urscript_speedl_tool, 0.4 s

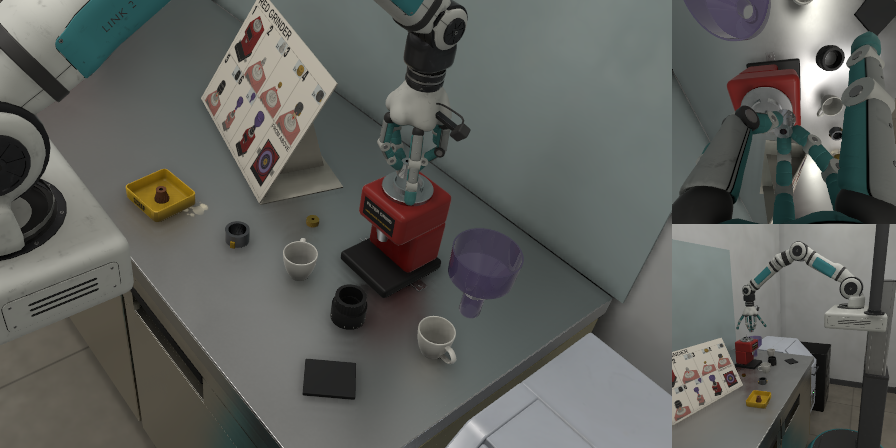R 187 708 979, -1 100 0, -94 -1 35, 15, tips 0 -16 146, 100 -32 140, 9 13 146, -9 13 147, -90 -29 144. Base. Camera 975, 6 66 75, 100 -9 0

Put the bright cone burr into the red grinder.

speedl(in_tool([-0.073, -0.003, 0.012, 0.00, 0.00, 0.00]), a=5)
rq_move(254)
set_thumb([0.000, 0.000, 0.000])
set_index([0.000, 0.000, 0.000])
set_middle([0.000, 0.000, 0.000])
set_ring([0.000, 0.000, 0.000])
set_little([0.000, 0.000, 0.000])
set_base([0.000, 0.000, 0.000])
